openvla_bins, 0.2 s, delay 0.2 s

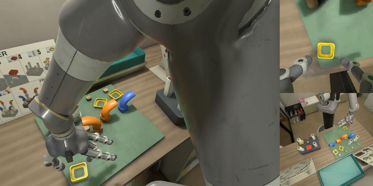R -216 231 609, -7 73 68, 94 -19 30, 69, tips 0 -48 176, 30 125 157, 0 45 178, -30 122 159. Camera 706, 8 -72 -69

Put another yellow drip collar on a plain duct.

127 135 135 128 128 128 116 128 128 128 128 128 128 128 128 128 128 128 128
